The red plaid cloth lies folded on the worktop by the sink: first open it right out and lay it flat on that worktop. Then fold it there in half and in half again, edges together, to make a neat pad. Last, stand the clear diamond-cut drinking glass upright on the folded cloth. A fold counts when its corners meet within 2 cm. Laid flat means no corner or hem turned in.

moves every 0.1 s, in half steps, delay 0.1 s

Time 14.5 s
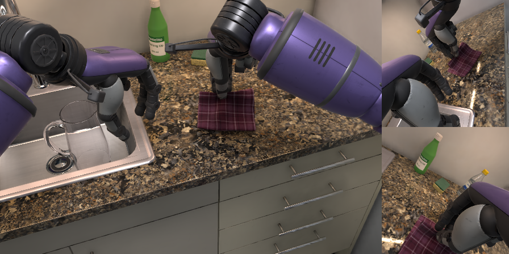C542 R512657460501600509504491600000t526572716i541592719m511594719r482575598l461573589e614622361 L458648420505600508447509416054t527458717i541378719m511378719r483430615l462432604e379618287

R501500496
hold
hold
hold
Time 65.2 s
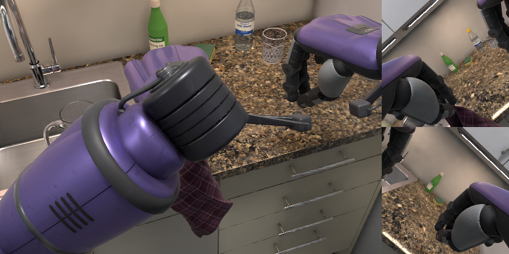C542 R550624408490594532459467585000t527573717i542593719m511590718r483573605l462571595e662645340 L490624389490594532514534407000t526431719i542410719m511410719r482425598l461427589e404629300

hold
Rt499502500
Rl501500501
hold
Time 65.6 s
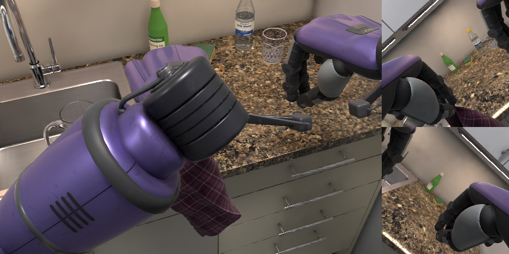C542 R550624408490594533459467585000t527574717i542593719m511590718r483572605l462571595e662645340 L490624389490594532514534407000t526431719i542410719m511410719r482425598l461427589e404629301

Rt499503499m500499500r499500500
hold
hold
hold
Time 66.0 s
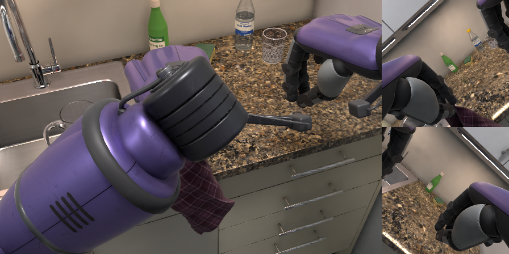C542 R550624408490594533459467585000t527574717i542593719m511590719r482572606l462571596e662645340 L490624389490594532514534407000t526431719i542410719m511410719r482425598l461427589e404629300

hold
hold
hold
hold
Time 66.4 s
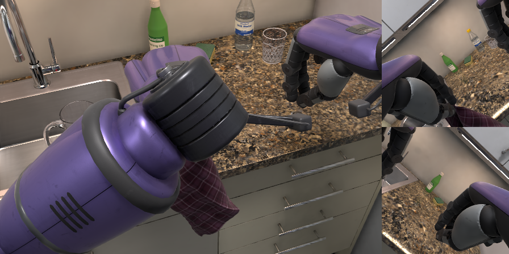C542 R550624408490594533459467585000t527574717i542593719m511590719r482572606l462571596e662645340 L490624389490594532514534407000t526431719i542410719m511410719r482425598l461427589e404629300

hold
hold
hold
hold
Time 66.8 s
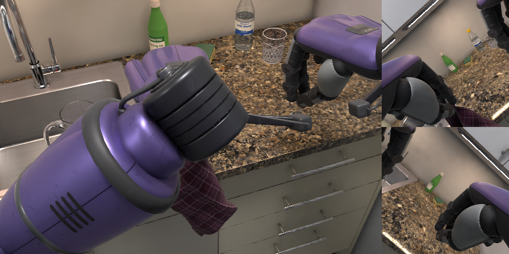C542 R550624408490594533459467585000t527574717i542593719m511590719r482572606l462571596e662645340 L490624389490594532514534407000t526431719i542410719m511410719r482425598l461427589e404629300

Rt500502499
hold
hold
hold
